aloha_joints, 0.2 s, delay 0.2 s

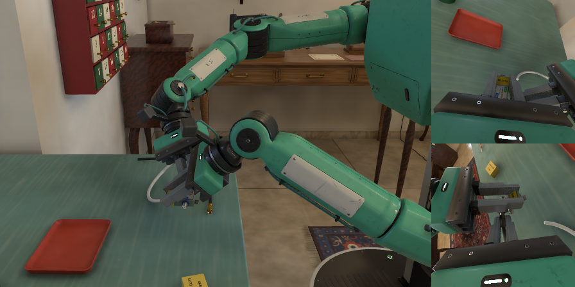R joints 87 -5 -105 49 -36 50 -31, 687 236 72, -16 74 -65, 83 -27 -50, 10. L joints 33 35 -22 103 -139 68 24, 733 267 74, 70 -28 -66, -18 -96 21, 24. Torso joints 569. Camera 731 940 453, -12 -92 -38, -99 13 0
[0.578, 0.610, -0.392, 1.793, -2.430, 1.188, 0.411, 0.22, 1.516, -0.086, -1.833, 0.850, -0.623, 0.872, -0.534, 0.10, 0.569]

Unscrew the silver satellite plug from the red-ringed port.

[0.579, 0.612, -0.392, 1.796, -2.426, 1.191, 0.409, 0.00, 1.638, -0.135, -2.115, 0.851, -0.224, 0.816, -0.697, 0.00, 0.567]
